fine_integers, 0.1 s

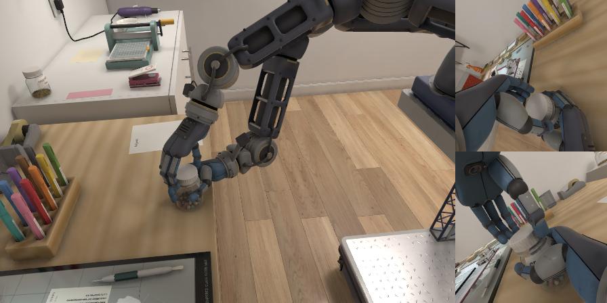R 859 3 47, 42 90 -10, 90 -43 -1, 29, tips 13 18 102, 18 62 104, 4 59 104, -10 63 101. L 854 -21 93, 1 2 -100, -74 -67 -2, 59, tips 13 -3 104, 17 -75 105, 3 -75 105, -11 -75 102. Camera 788 481 527, -4 -79 -62, -100 8 -4
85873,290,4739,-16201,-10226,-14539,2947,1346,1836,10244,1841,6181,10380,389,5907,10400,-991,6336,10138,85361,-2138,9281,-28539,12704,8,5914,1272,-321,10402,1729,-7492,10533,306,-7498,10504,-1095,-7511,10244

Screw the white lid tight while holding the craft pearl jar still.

85857,305,4631,-16235,-10214,-14494,1466,1584,5034,9149,1669,3973,9839,375,4851,9942,-966,5625,10015,85262,-2192,9148,-29570,10052,-51,5902,1283,-273,10402,1733,-7472,10534,343,-7525,10508,-1091,-7516,10225
